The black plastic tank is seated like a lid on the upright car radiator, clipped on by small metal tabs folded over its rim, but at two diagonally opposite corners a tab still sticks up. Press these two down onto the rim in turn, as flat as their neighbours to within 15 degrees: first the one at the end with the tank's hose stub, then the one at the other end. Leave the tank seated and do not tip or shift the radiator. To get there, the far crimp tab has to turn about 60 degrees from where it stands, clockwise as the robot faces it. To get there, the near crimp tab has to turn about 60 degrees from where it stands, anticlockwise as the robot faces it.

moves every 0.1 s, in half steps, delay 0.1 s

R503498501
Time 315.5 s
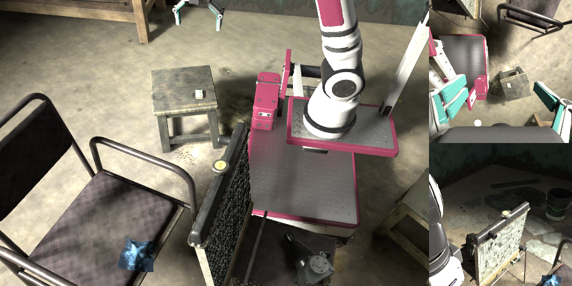C549 R488664517501600500402501518120e561581473

R505494492501500502500
R511488474501502504500
R517482455500504506500
R524478439501504508500
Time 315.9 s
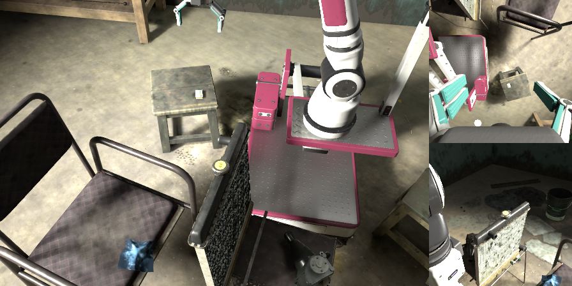C549 R490663513499600501402499519120e564580471

R530474428503504507500
R533474419504504509500
R527480436501504508500
R513488472
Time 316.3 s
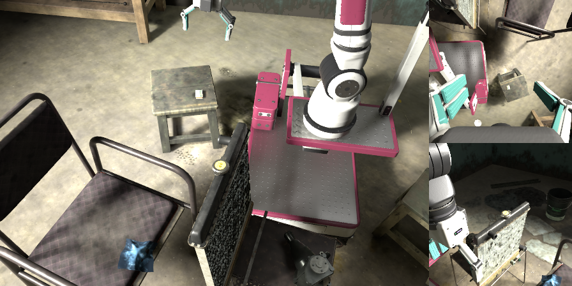C549 R496658496492600503403491522120e579576467

hold
R501498502
hold
hold
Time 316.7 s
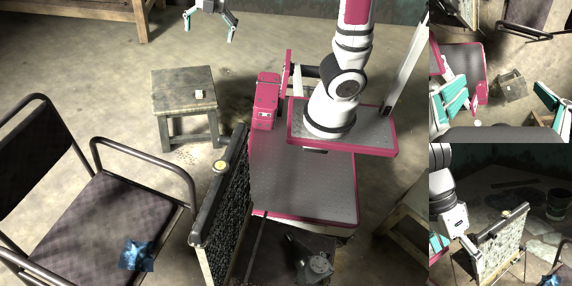C549 R497658495491600503403491523120e583576467

hold
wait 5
Re501500508
hold
R508494486501502502460
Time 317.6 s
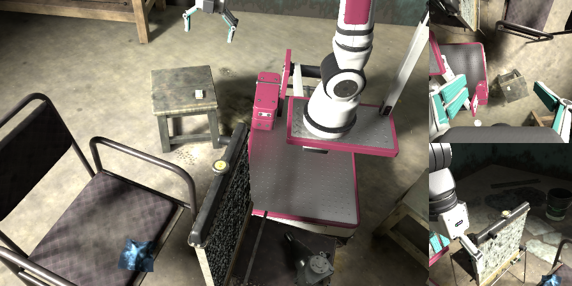C549 R497658495491600503403491523120e583576467

R523486448502502506460e543498466
R535478420504504509460
R545476401502506512464
R544478403502504512500
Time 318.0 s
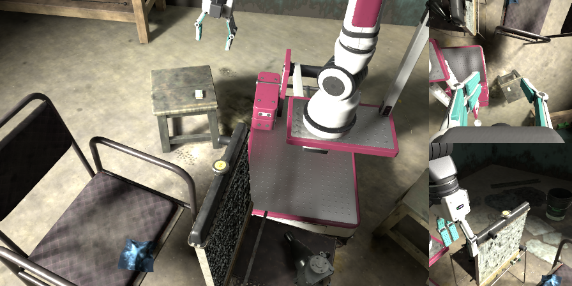C549 R502655483486599505404486525075e591575462

R541482413502504510500
R543484412502506510500e574516441
R544484414502506510500e575522439
R545486416502504510500e573526439
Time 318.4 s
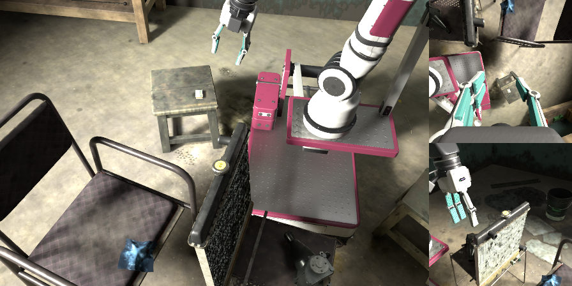C549 R511652463478597508407477529062e608577448

R547488415502504510500e573528455
R544490421502504510500e569528467
R541490428501504508500e560530472
R534494444500504504500e546526476
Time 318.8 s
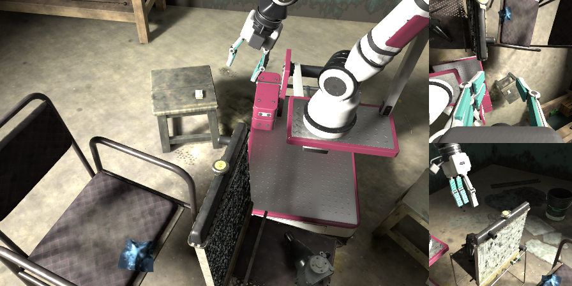C549 R520650445471595511410469531062e624584437

R526496458
R517496472
R508496488
hold
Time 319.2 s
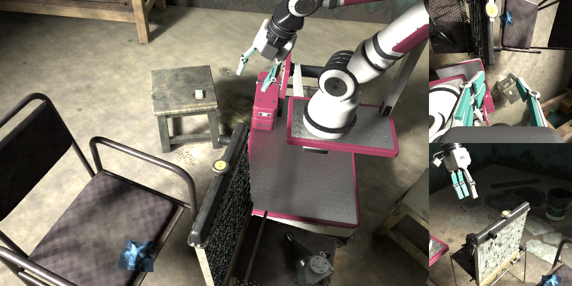C549 R525649436469595511411467532062e631588433

R499496503
hold
R501500502
R500508500e502512495
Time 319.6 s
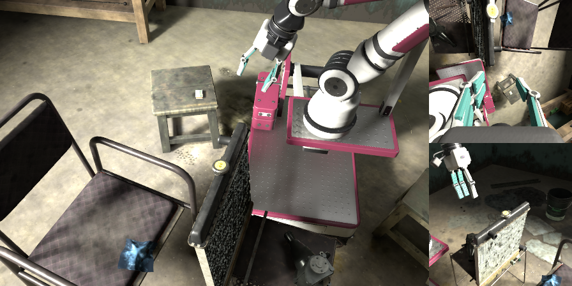C549 R525649436470595511411468532062e631588433

R499520498e500526489
R500534500e501538487
R499544503e502542489
R498552501e500544489
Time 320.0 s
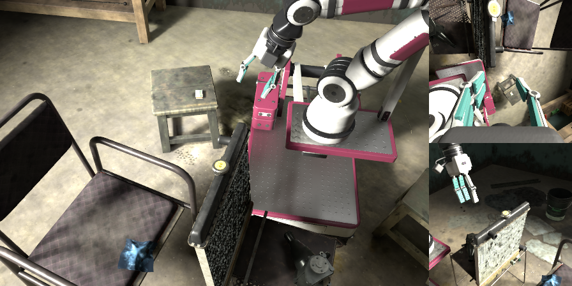C549 R525656436470595511411468532062e631593431

R499546503e500544489
R501542502e503544490
R501540502e503544490
R499538503e503544490
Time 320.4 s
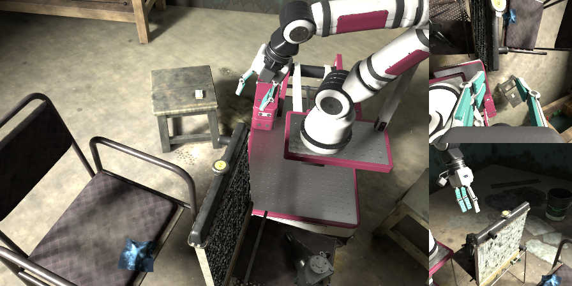C549 R525667435470595511411468532062e631602429

R500540504e501544491
R501540504e501544491
R501538504e502544493
R500540504e502544493
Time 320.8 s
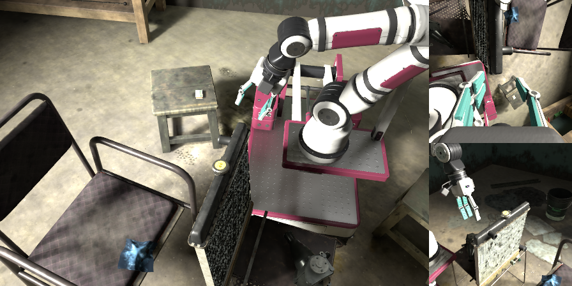C549 R525676436470595511411468532062e631612427

R499540503e502544493
R501538502e502544493
R501530504e502544495
R500518504e502534495
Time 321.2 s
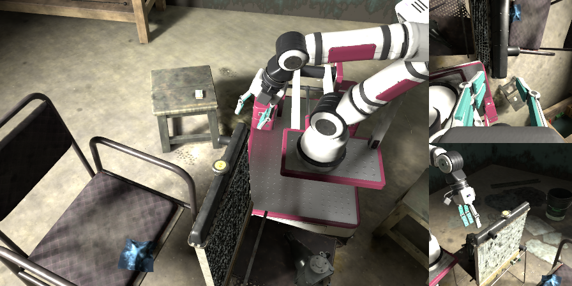C549 R525685436470595511411468532062e631622426

hold
hold
hold
R501500502500500500500
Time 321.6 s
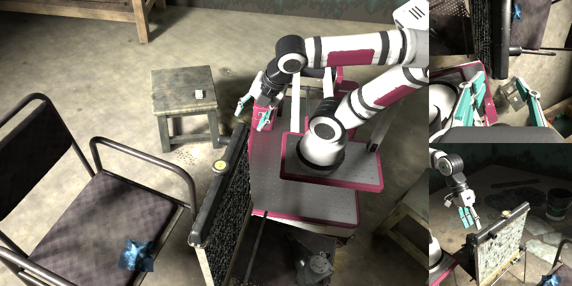C549 R525686436470595511411468532062e632626425

hold
R499500503
R496510506
R493522509500500500485
R489532511
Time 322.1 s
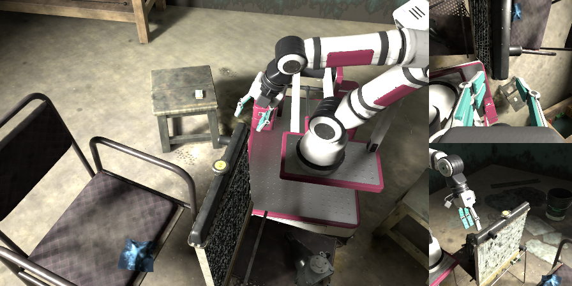C549 R525688437470595511411468532062e631626425

R487534510501500502500
R490528506
R493520505
R495514504e490498497
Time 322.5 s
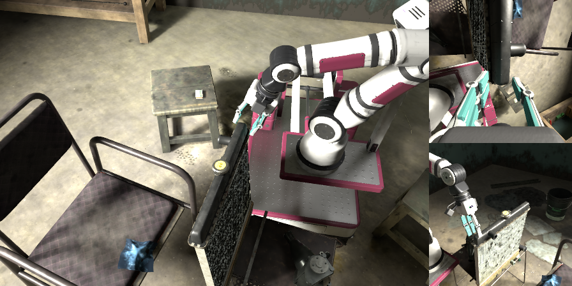C549 R523695438469594512411467532047e628624427

R495510504e492498495
R497508503e493498498
R497506503500500500496e494498502
R497506503e494498502
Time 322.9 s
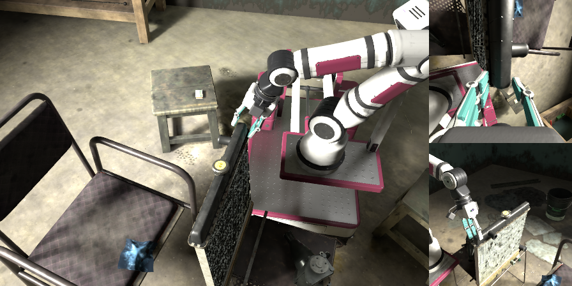C549 R522698439469594512411467532047e626623426

R499504503e496498500
R501504502e497500499
R501504502
R501506502
